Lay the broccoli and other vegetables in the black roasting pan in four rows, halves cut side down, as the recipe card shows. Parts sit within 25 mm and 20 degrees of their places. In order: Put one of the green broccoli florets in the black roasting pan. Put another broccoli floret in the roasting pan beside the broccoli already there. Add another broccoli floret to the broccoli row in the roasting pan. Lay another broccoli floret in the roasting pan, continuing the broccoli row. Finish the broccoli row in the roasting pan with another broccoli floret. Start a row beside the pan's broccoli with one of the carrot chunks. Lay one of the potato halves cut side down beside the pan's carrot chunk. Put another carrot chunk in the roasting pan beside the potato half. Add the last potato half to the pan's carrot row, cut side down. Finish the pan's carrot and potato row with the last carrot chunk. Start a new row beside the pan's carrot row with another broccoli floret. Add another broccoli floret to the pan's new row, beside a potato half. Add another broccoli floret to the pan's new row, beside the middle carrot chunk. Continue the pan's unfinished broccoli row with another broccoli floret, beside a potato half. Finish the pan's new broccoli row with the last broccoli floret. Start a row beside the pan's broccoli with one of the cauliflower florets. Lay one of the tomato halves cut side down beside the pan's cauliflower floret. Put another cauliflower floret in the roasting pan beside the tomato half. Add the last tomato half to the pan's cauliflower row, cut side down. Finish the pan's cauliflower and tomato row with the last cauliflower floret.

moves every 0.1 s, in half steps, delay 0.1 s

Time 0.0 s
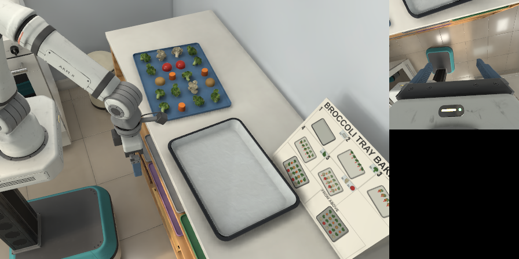C551 R465702383500600500531500405110e388599411

hold
B503500495
B511500481
R502500499 B522499461
B531499441
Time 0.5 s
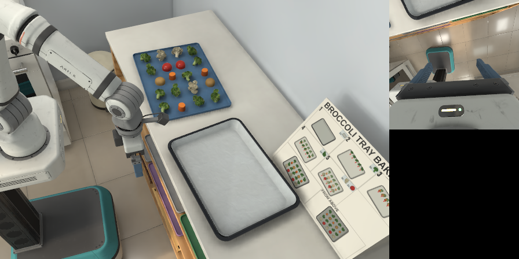C551 R468702381500600500528500404110e392599411

B537498426
R499500498 B540497415
B538496412
B531496419
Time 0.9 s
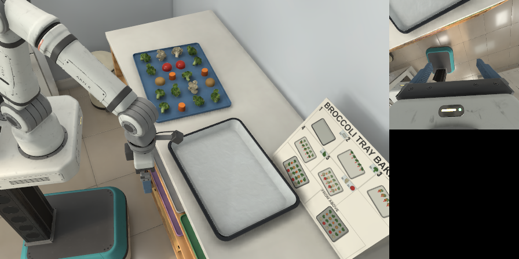C551 R476702369500600500515500401110e403599409

B522495440
B510492471
R501500502
R497498503
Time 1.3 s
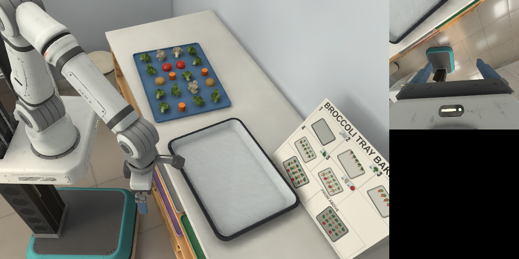C551 R476702357499600500502500400110e411599406

hold
hold
hold
hold
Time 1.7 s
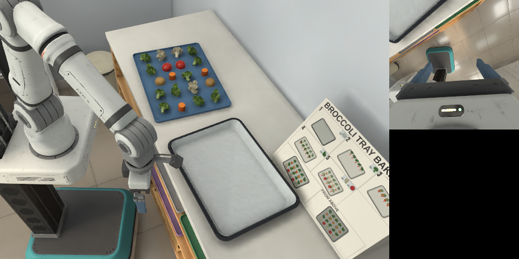C551 R475702357499600500502500400110e410599407

hold
R502502514500498500500 B500500500
R503504533499496498460
R506506562500496496460
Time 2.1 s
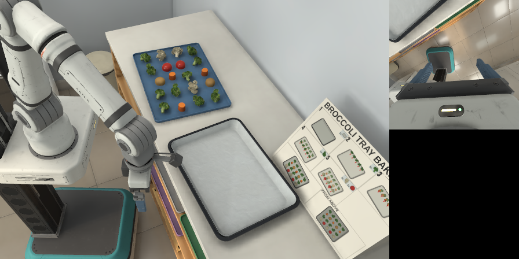C551 R475702359500600500503500400110e409599407

R514510587501494497460
R515512602501492497464
R511510608500492496500
R510512610500494496500
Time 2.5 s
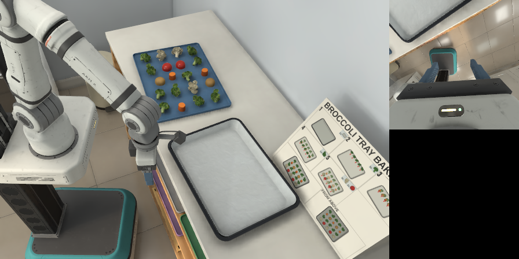C551 R478704378502600500508499400075e406598413

R514514613503494497500
R514514613503492497500
R513512611503492497500
R513512611502494495500
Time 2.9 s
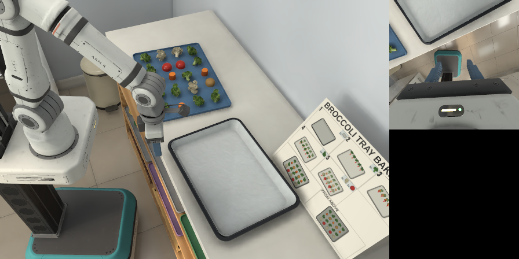C551 R481707402505600500513499401062e403597419

R514512613502494495500
R514514613501492497500
R514514613501492497500
R514514613503492497500
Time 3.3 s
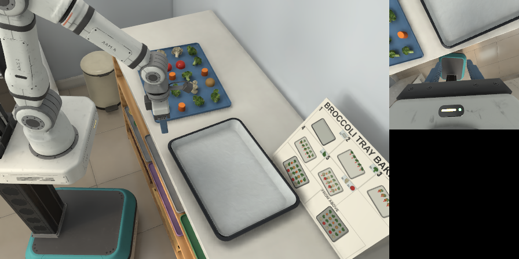C551 R484710425507600500518499402062e403597423

R514514613505494496500
R514514613503494497500
R514514613502492495500
R514516613502492495500
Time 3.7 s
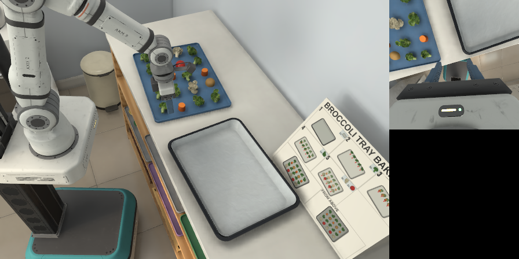C551 R487713449510599501522499403062e409598428

R514516613503492497500
R515516612503494497500
R515516612503494497500
R513516611503492497500
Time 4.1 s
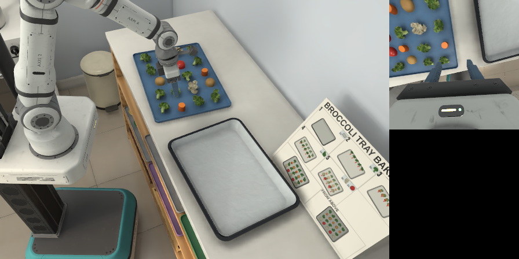C551 R490717473513599503527499404062e416600436

R514516613503492497500
R514518613503492497500
R513518611503492497500
R513518611503494497500
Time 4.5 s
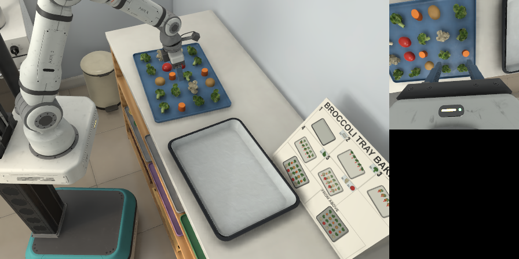C551 R492720496515599505533500406062e423605448

R515518611502494495500
R515520611502492495500
R513520611503492497500
R513522611503492497500
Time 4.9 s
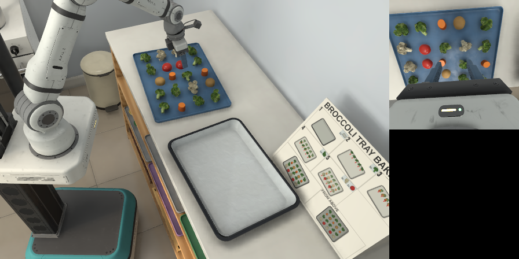C551 R495724520518598507538500407062e429613461

R513522611503494497500
R513524611503494497500
R514524609503492497500
R514526609502492495500
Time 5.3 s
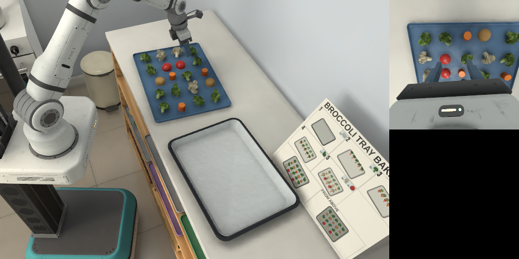C551 R499730546519598509543500410062e435627479

R513528607502492495500
R511530601503492497500
R512530588503494497500
R508524563503494497500
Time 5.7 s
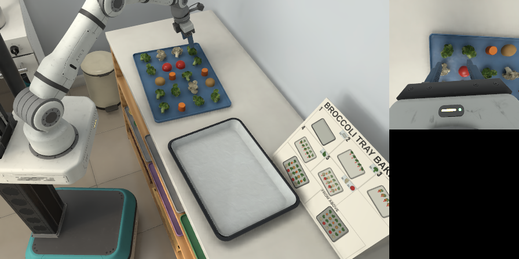C551 R501735566521597511547500412062e437639489

R506516541
R503508523
R503504512502498499500
hold
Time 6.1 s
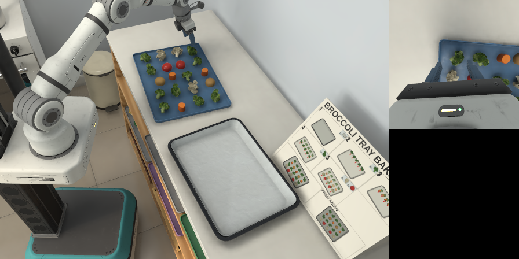C551 R502739574522597512549500413062e439649495

R500500500
hold
hold
R505504496
R509514494
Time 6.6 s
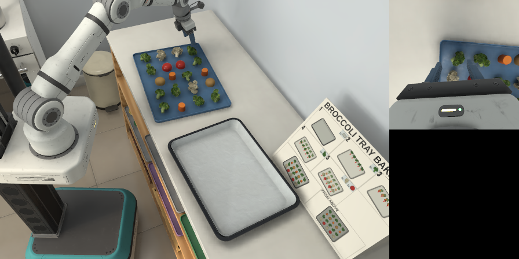C551 R502739574522597513550500413062e439649495

R511532491500502500500
R513546490
R510556494
R504560498
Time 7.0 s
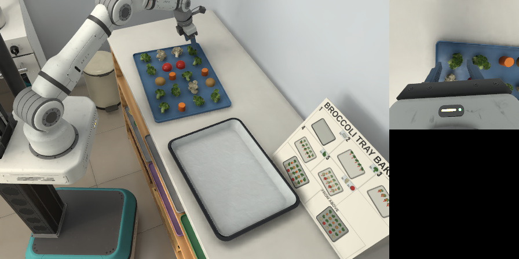C551 R504745572522597513549500413062e441652496

R500548500
R500530500499500498480
R500514500
hold
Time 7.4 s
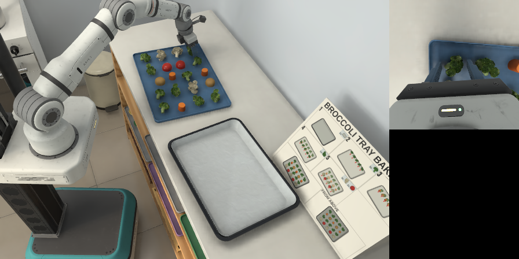C551 R505755572523597512549500413062e442657497

hold
R499500498
hold
hold
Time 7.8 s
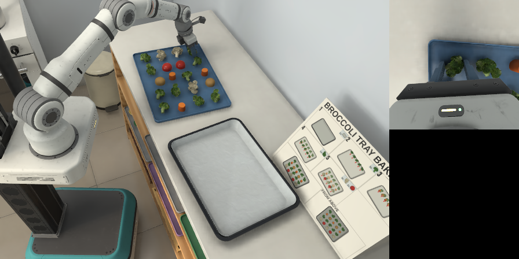C551 R505756572523597512549500413046e442657498

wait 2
R500486500
R500468500
R503438492
R507420480
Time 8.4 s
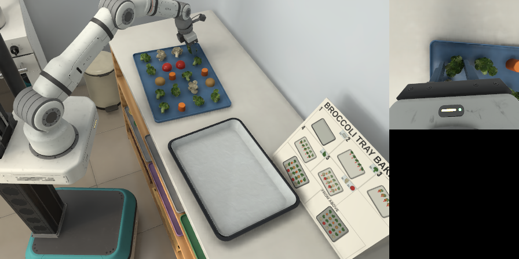C551 R505751572523597512549499413046e442655497

R519426451501504502500
R531444423501508502500
R541466404500512500500
R542480397500514500500
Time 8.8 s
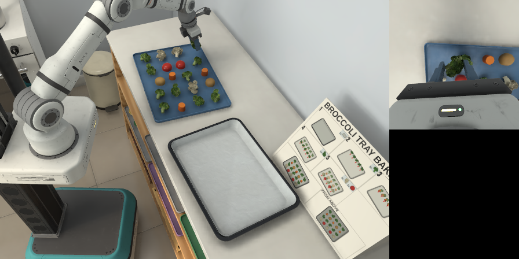C551 R510737560523597512546500411046e442643489

R542492397498516501500
R542498397498518501500
R544500396499518498500
R543500394499518498500
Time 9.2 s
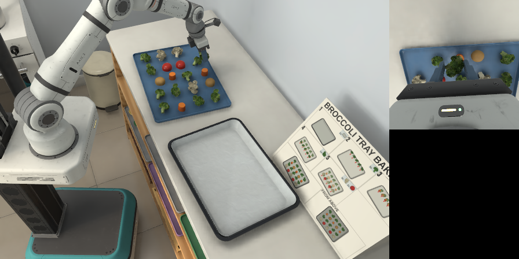C551 R519736538524597509534500406046e445634478

R541500395500518500500
R542500397498518501500
R541500395498516501500
R541498395500516500500
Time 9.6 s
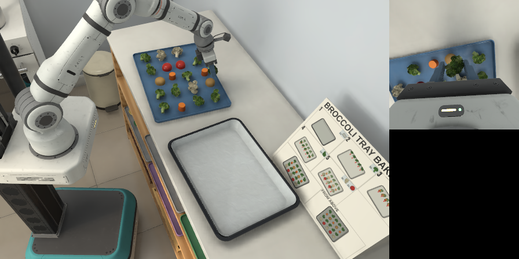C551 R528736515525597506522500402046e448629468

R541498395500518500500
R542500397498518501500
R542500397497516499500
R541498395499516498500
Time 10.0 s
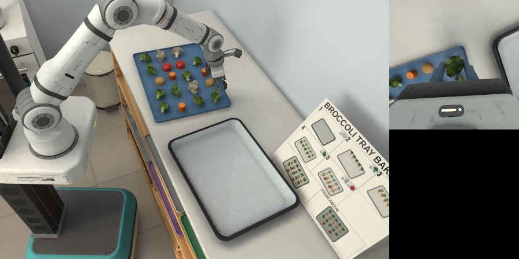C551 R536736493525597503510500400046e452627457

R541498395500518500500
R541500395500518500500
R544500396500518500500
R541498395500516500500
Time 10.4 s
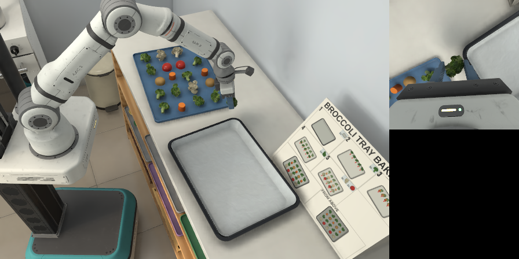C551 R545736470526597500497500400046e456627447

R541498395500516500500
R541500395497518499500
R541500395497518499500
R542500397500516500500
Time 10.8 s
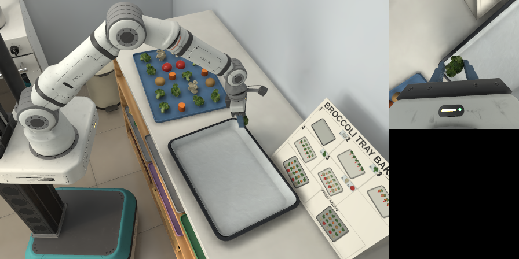C551 R554736448525597496484500401046e461629437

R541498395500516500500
R540500395500518500500
R540500397499518498500
R540500397499518498500
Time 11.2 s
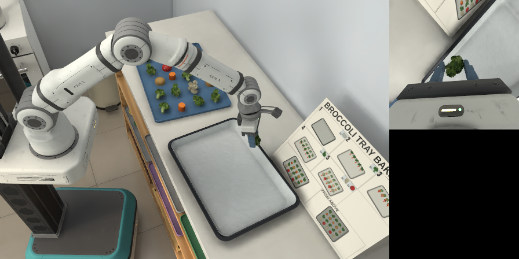C551 R563736426524597493472500404046e466633427

R541500395499516498500
R541502395500516500500
R540506395498518501500
R539510400498516501500
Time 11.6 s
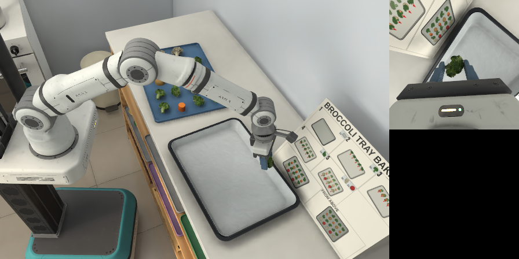C551 R573737400523597490459500409046e473644415

R535516410499514498500
R529520423499510498500
R520518449499506498500
R512514471
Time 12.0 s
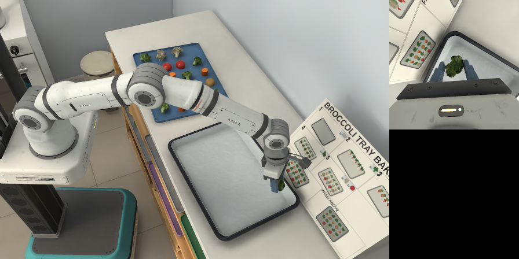C551 R579740385522597488452500412046e478653408

R504508488500502500500
hold
hold
hold
hold
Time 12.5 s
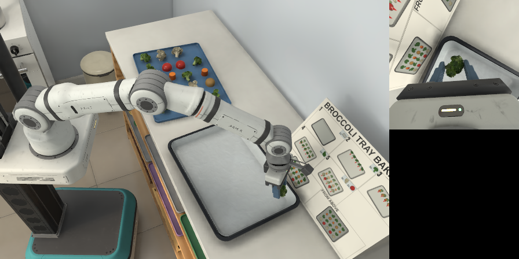C551 R580742383523597487451500413046e479657406

R494502502
R491508504500498500500
R491524506
R493538505
R496550502
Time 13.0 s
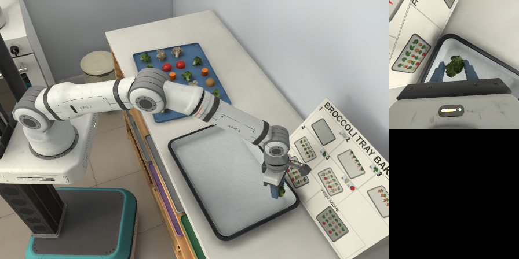C551 R578744383523597488452500412046e479656406

R499550498
R499542498
R500526500500500500510
R498512501500500500508
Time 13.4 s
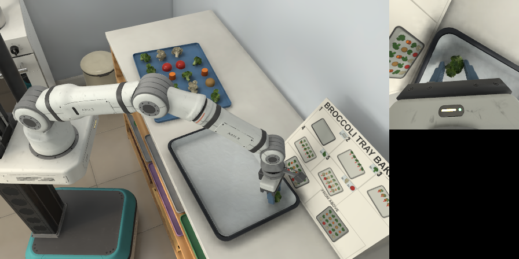C551 R578754383523597488452500412046e480661406

R500504500
hold
hold
hold
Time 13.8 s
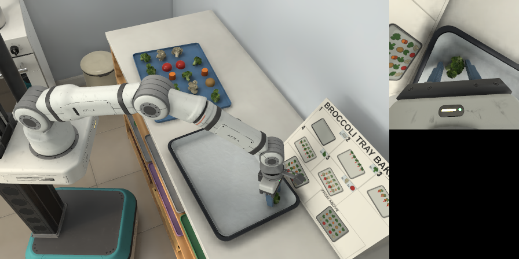C551 R578756383522597488452500412054e481662406

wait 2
R500484500
R499466503
R495440509
R489424522
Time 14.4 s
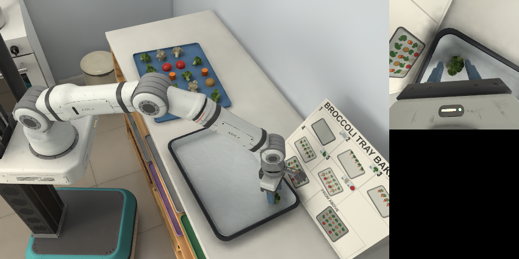C551 R578751384523597488452500412054e480660406

R480426551500498500500
R468446580501496502509
R462470597502494504500
R460484603502494504500
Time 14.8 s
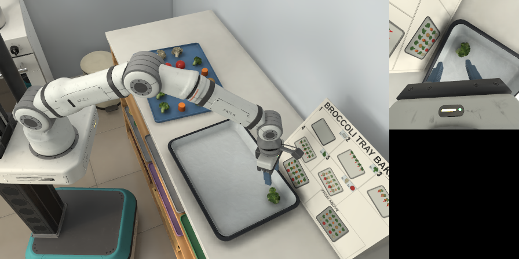C551 R573738396522597488454500411060e475647412

R459494605502492506500
R459498607502492506500
R459500607502492506500
R459500605502492506500
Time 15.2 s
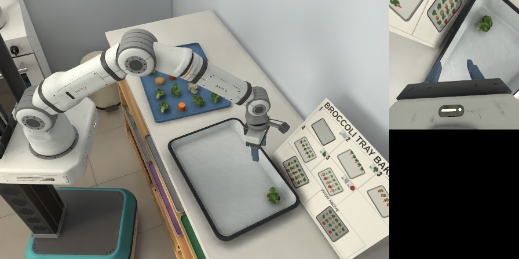C551 R564737419520598491459500409063e470638422

R459500605504492505500
R459500605504492505500
R459500605502492506500
R459500605502492504500
